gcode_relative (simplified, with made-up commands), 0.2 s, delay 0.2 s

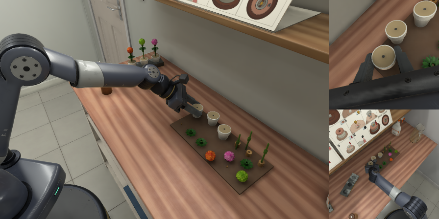R 637 399 50, 75 13 -64, 17 -99 0, 42. Base. Camera 653 -194 568, -17 73 -66, 98 19 -4

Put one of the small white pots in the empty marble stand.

G91 G1 X-22.2 Y20.1 Z6.6 A-0.4 B-3.9 C6.7 S39.3
